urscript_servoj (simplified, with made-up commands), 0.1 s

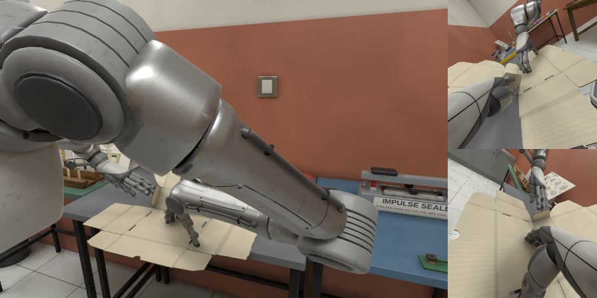R joints 32 44 -68 120 29 -53 26, 493 -65 808, 2 1 -100, 56 83 1, 104, tips 7 -24 126, 25 126 126, 6 127 127, -11 127 123. L joints 37 58 -54 106 91 -45 -41, 565 204 837, 2 -12 -99, -20 97 -12, 40, tips 30 -104 101, 29 -156 104, 4 -165 111, -19 -156 105. Torso joints 774. Base. Camera -113 -439 1265, 90 35 -28, 36 -93 -2
right: servoj([0.5625, 0.7714, -1.1791, 2.0986, 0.5065, -0.9236, 0.4562])
right: rq_move(0)
right: set_thumb([0.007, -0.024, 0.126])
right: set_index([0.025, 0.126, 0.126])
right: set_middle([0.006, 0.127, 0.127])
right: set_ring([-0.011, 0.127, 0.123])
left: servoj([0.6508, 1.0203, -0.9477, 1.8582, 1.5897, -0.7921, -0.7085])
left: rq_move(157)
left: set_thumb([0.030, -0.104, 0.101])
left: set_index([0.029, -0.156, 0.104])
left: set_middle([0.004, -0.165, 0.111])
left: set_ring([-0.019, -0.156, 0.105])
set_torso([0.774])
set_base([0.000, 0.000, 0.0000])

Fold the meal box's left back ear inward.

right: servoj([0.5650, 0.7635, -1.1869, 2.0830, 0.5164, -0.9354, 0.4590])
right: set_middle([0.006, 0.122, 0.130])
left: servoj([0.6144, 1.0565, -0.9411, 1.9112, 1.5822, -0.7736, -0.7052])
left: rq_move(156)
left: set_index([0.029, -0.155, 0.104])
left: set_middle([0.005, -0.166, 0.109])
set_base([0.000, 0.000, 0.0002])
